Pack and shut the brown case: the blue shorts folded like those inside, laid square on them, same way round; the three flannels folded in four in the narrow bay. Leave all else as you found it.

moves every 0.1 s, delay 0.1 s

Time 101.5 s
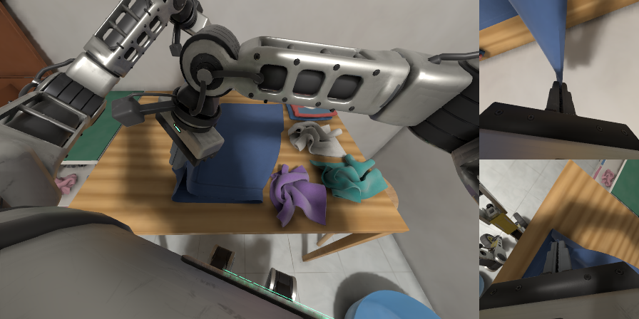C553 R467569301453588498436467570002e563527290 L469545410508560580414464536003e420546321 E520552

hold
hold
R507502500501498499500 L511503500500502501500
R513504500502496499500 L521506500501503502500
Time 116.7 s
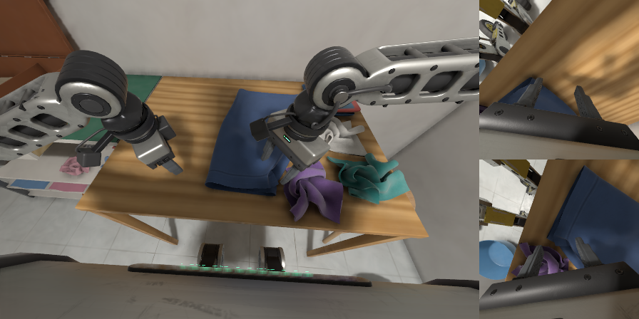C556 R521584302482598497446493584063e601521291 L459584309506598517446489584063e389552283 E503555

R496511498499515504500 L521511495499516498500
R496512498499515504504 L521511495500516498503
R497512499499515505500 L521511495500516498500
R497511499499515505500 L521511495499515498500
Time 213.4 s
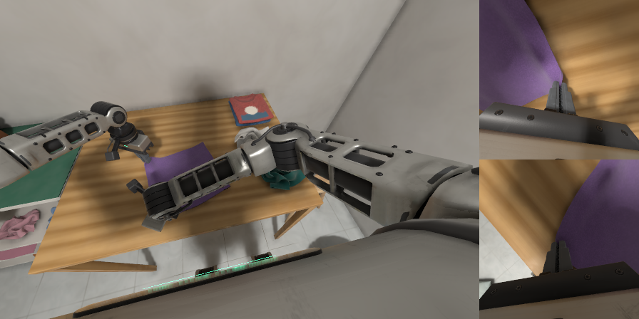C556 R439632291463592515530496595003e526567305 L413628339500600500404500527003e393554272 E488555

R509480505497510499500 L508492505501500500500
R509481505496511499500 L508491505
R510483506495513499500 L510489505
R511485506495514500500 L512488506501500500500
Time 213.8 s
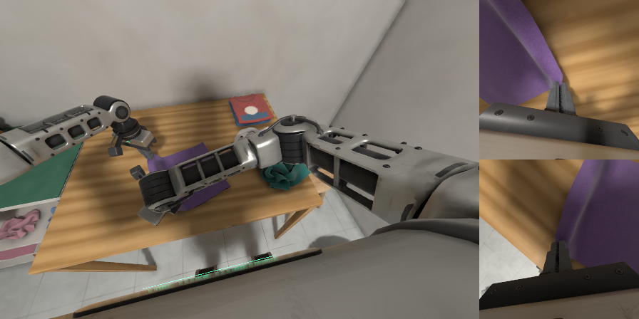C556 R443624293466592516543500590003e529564308 L416625340500600500404500527003e394553274 E488555

R512486507495515500500 L512487506
R513486507495515499500 L512486506501500500500
R513486507495515499500 L512486507502500500500
R512487507495515499500 L512487506
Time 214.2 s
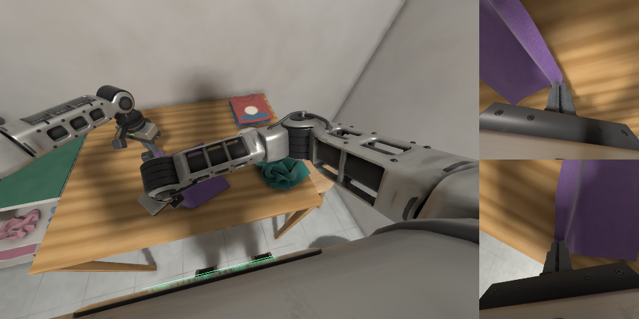C556 R449617297470594516565507576003e533564310 L422618343500600502404499528003e395551276 E488555

R512491507495515499500 L512490506502500500500
R512494507495515499500 L512494507
R512495506495515499500 L512496507502499499500e505496506
R513496507495515499500 L512496506502499499500
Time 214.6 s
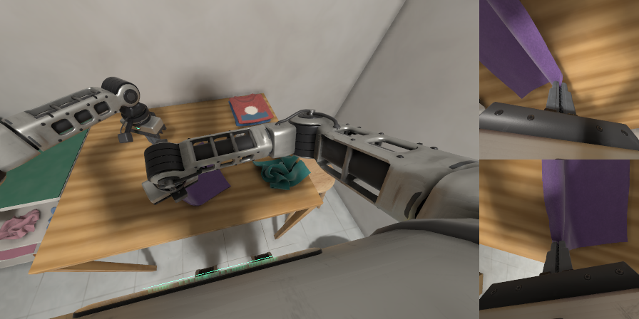C556 R454613300475596515580512558003e537564311 L427614346500600505404499527003e397550278 E488555

R513496507495515499500 L512495506502500500500
R513496506495515499500 L512495506502500500500
R512496506495516500500 L512495506502500500500
R512496507495516500500 L512496507502500500500
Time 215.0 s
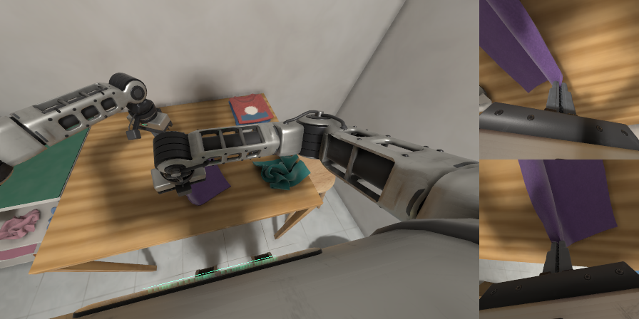C556 R460611303479597513592515537003e541565311 L433612349500600508404498527003e400549280 E488555

R513499507495515499500 L511499507502498500500
R512502507495514499500 L511503506502496499500
R512504506495514499500 L511504505503494499500
R512504506495514499500 L512504506503494499500
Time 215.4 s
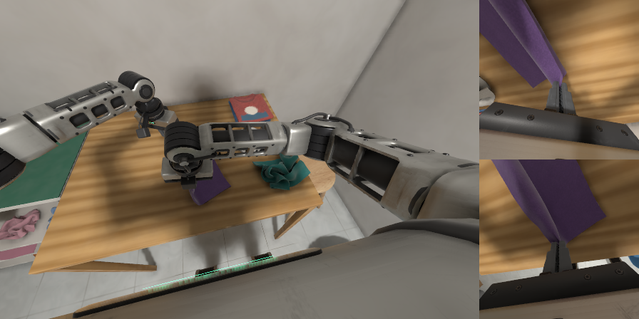C556 R465611305482598510597516516003e545567311 L437612351501599510403498524003e403549283 E488555

R512504507495515499500 L512503507502495499500
R512504507495515500500 L511503506502494499500
R512504506495514500500 L512504506503494499500
R512505507496513499500 L512505506503494499500
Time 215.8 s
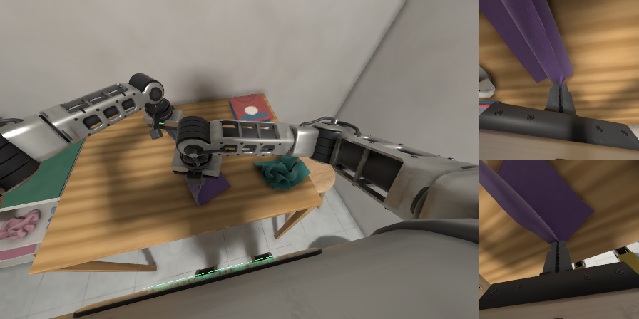C556 R471613309485599506598516490003e550569310 L443614354501599515401499514003e406551284 E488555

R512509507497509499500 L512507506503493499500
R513512507498505500500 L512511507503490498500
R513513507499503500500 L512513507503489498500
R513513507499503500500 L512512507503489498500
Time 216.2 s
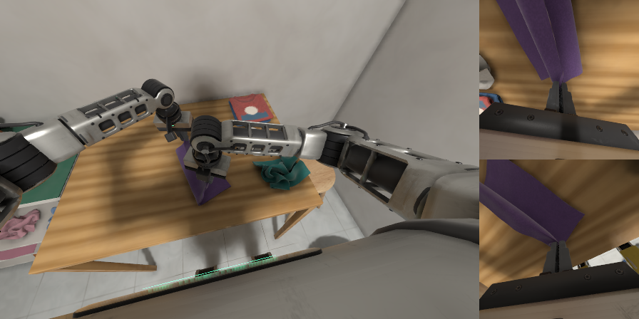C556 R476616311486599504596514478003e555571309 L448617357501598519400501503003e410554286 E488555

R513513507499503500500 L512512506503489498500
R513514507499502500500 L512512506503490498500
R511516506 L511515506502491498500
R508517505 L508517504502493498500e509506502
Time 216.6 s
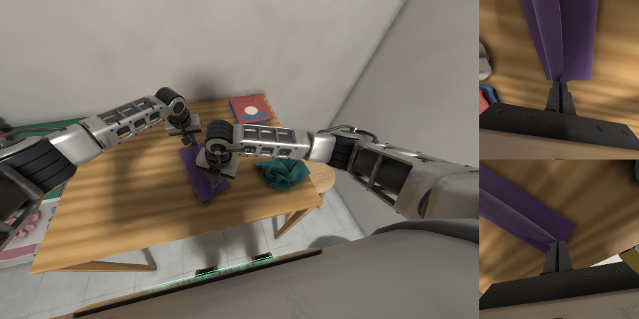C556 R482623315486599503595514474003e561573307 L454623360501597523401504485003e415557287 E488555

R507518504 L507517504502494498500
R507519503 L506516504502494498500
R508519504 L507517503502494498500
R507517504 L506516503502495498500
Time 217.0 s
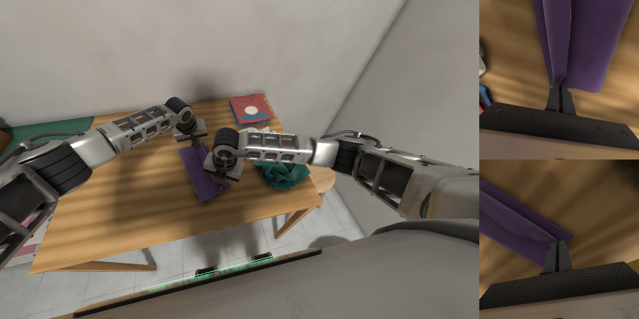C556 R485631317486599503595514474003e564575305 L457631362501597526403508475003e420560288 E488555

R504510502 L504510502501497499500
hold
hold
hold
hold
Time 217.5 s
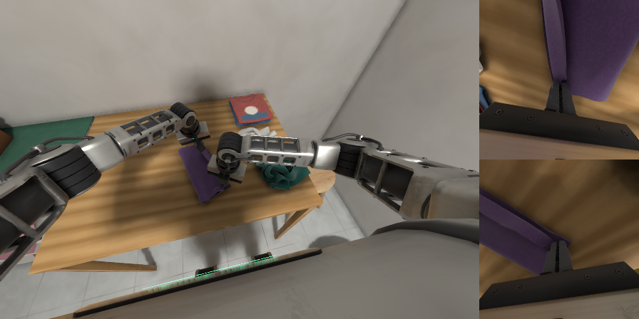C556 R487634317486599503595514474003e565576304 L459634363502596527405510472003e422562288 E488555

R500499500500501500513 L498500500500500501513
R500497500500501500527 L497498499500500501527
R500494500500500500500 L497495499
R500490501500500500505 L498491500500500500505
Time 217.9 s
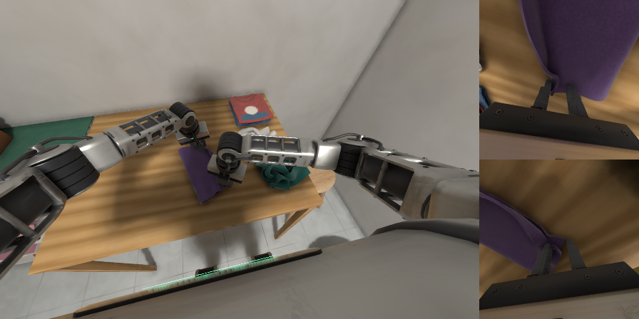C556 R487634317486599503595514473030e566576304 L458634362501596527405509472030e422562287 E488555

R502485500 L498485497
R505481499500500500505 L498481494500500500505
R506479498 L498479494
R507480498500499499500 L497479494499501500500
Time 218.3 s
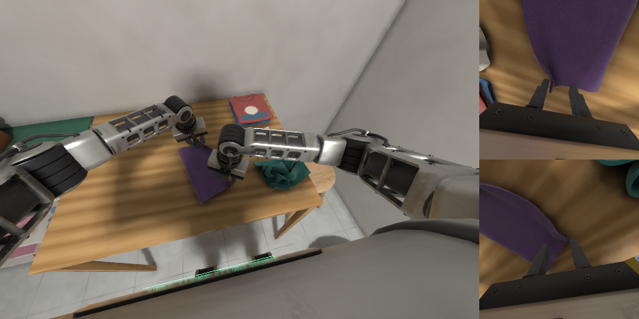C556 R488626317486599503595514473040e567574306 L457626361501596528405509472040e418560287 E488555

R509485499500493499500 L492485489498505500500
R511491499500486499500e509488506 L488491483497508501500e480492493
R511493498501484498500 L486493481496509502500
R512493498501484498503 L486492482496510502503
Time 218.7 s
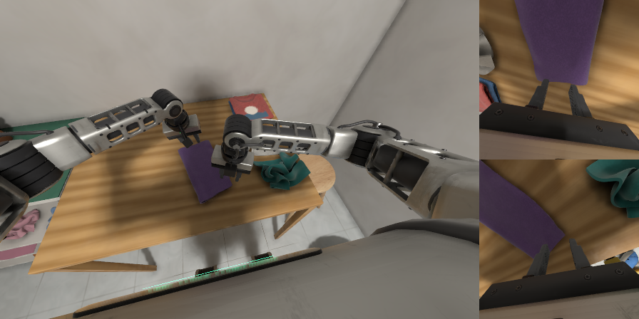C556 R493620316487599502598513487040e571570308 L453620355502597525402507480040e410557285 E488555

R512492498500483498500 L486493481496511501500
R512492499500483498500 L485493481496510501500
R512493499501484498500 L485493482497510501500
R513493498501484498500 L485493482497510502500
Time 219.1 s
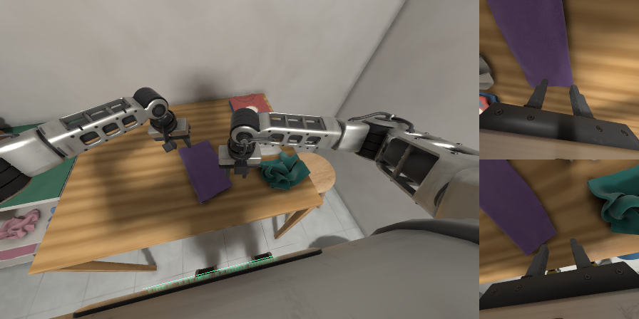C556 R498617316490599500599510512043e575565309 L446617347503598519400504495043e402554280 E488555

R512492498500484498500 L486493482496510502500
R512492499501484498503 L486493482496510501503
R512493499501484498500 L485492481496510501500
R512493499500484498500 L485492481496510502500
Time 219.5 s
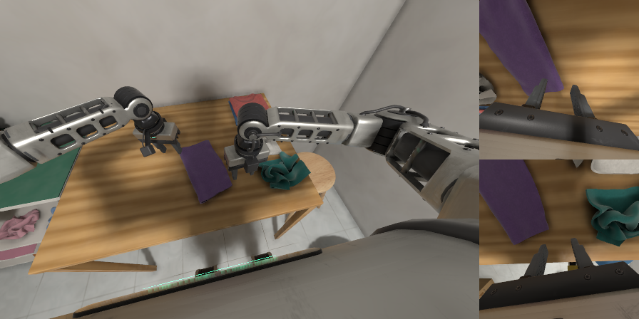C556 R503613315493600499593507537046e579562310 L440613338504599513401502511046e395552275 E488555

R512493498500483498500 L485493482497510502500
R512493499501483498500 L486493482497510501500
R512492499501484498500 L485493482496510502500
R512492499501484498503 L485493482496510502503
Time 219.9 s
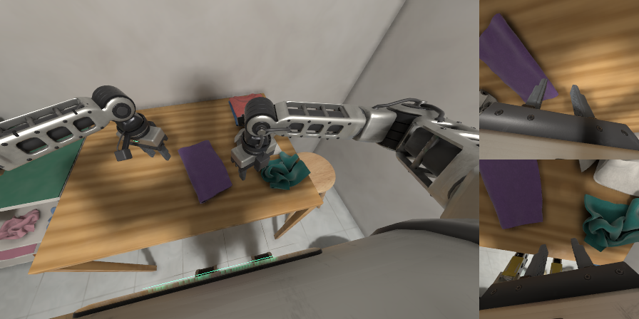C556 R509610314496600499580504559046e582558310 L433610330503600508403500526046e389549269 E488555

R513493499500484498500 L485493481496510502500e488491487
R512493498500484498500 L485492481496509501504e489489488
R512492499501484498500 L485492482496509501500
R511493500501485498500 L486493483497509502500
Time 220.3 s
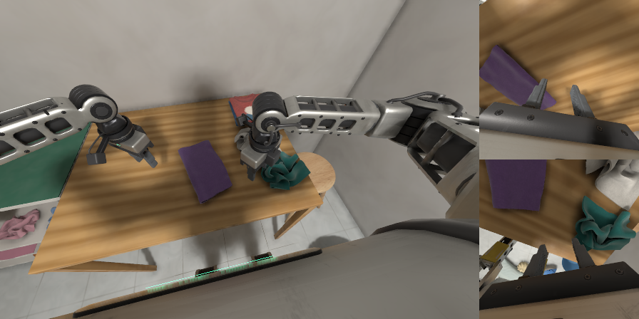C556 R514607314499600499563501578049e586555310 L426607322501600502408500540046e384545264 E488555

R507496499500491499500 L492496489498506501500
hold
hold
hold
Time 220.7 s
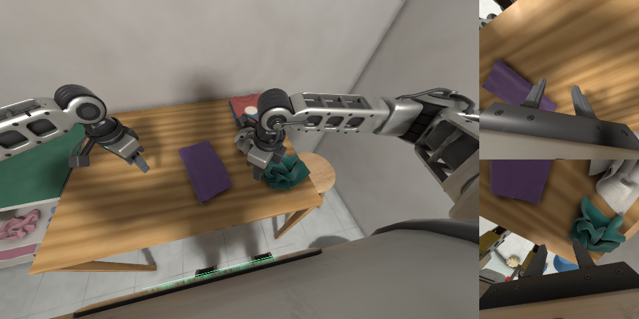C556 R517605313501600499554500584049e588552309 L424605318500600500412500547050e381543260 E488555

hold
hold
R487504514503505502500
R473508528506509505497
R468509532507511506500
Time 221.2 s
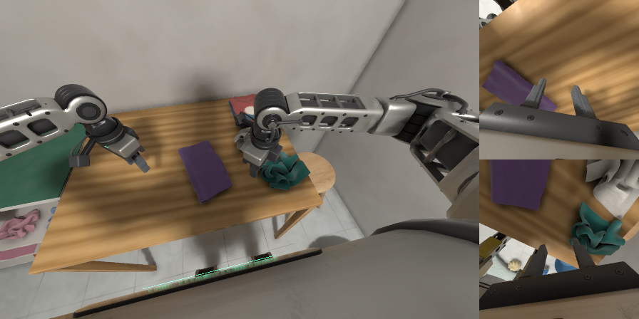C556 R513606318498600503558499581049e587553310 L424605318500600499411500547050e381544261 E488555

R468508532508511506500
R468508533508511506500
R469508533508512507500
R469508533507512507500
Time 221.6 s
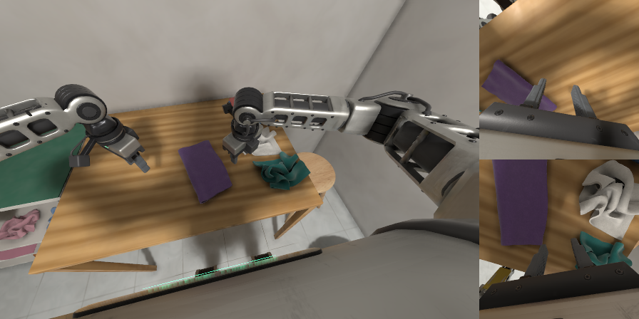C556 R499610332492599514571496570046e576556313 L424605318500600499411500547050e381544261 E488555

R469508532507511506496
R469508532508511506500
R469509532508511506500
R472514531506508506500
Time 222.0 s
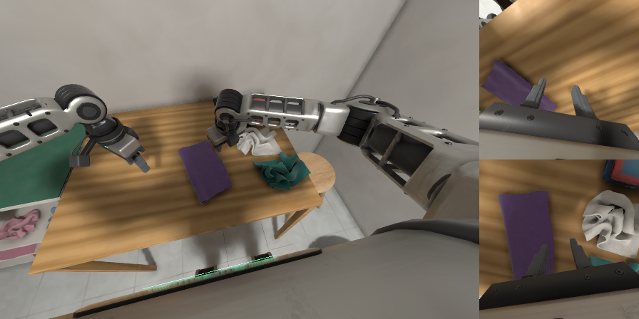C556 R485614346486595527583496556042e565560315 L424605318500600499411500547050e381543261 E488555

R475518529504506507500
R476520528504505507500
R476520528504504506500
R476521528503504506500
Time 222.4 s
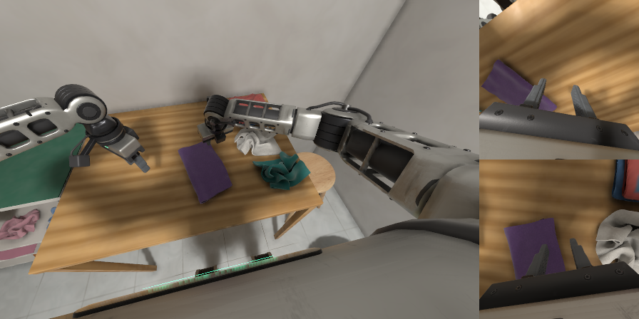C556 R476621358481592533587500549042e553563314 L424605318500600499411500547050e381543261 E488555

R478520526503504506500
R486518516502502504500
R495517506
R500516501501500501500 L500500500
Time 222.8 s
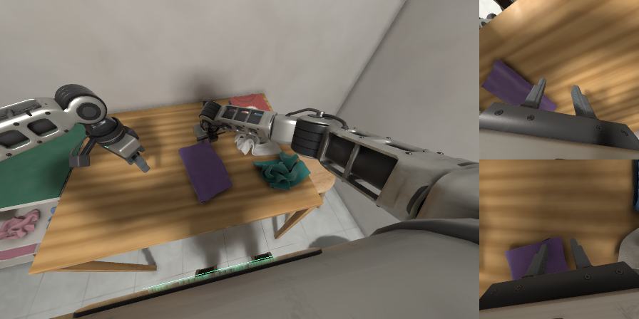C556 R467631368476590537589505544042e540565311 L424605318500600499411500547050e381543261 E488555

R500515500
R500509500
R500503500
hold
